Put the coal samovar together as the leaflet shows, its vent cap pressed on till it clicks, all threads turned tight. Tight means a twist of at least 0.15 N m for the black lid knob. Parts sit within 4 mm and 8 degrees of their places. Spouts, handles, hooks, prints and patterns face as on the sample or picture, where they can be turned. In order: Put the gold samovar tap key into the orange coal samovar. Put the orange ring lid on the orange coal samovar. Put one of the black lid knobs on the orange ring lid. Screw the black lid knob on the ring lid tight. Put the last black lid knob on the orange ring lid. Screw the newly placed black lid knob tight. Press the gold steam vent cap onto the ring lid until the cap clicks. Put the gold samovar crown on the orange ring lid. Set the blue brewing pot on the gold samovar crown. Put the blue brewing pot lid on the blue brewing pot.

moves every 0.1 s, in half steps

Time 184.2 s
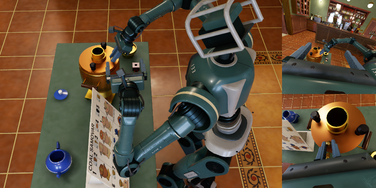C550 R465799558446583484473500596018e555750610 L483727481488507599599497512110e485798417

hold
R500496500
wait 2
R499498499
R497500497
R497504497
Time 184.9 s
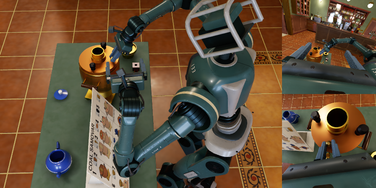C550 R464799558446582484473500596018e555750610 L483727481488507599599497512110e485798417

R500508500
R501508501500498500500
hold
hold
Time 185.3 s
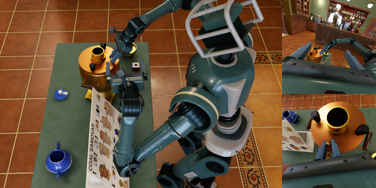C550 R464800558445582484472500596018e555751610 L483727481488507599599497512110e485798417

hold
R501500499500500500513
hold
hold
hold
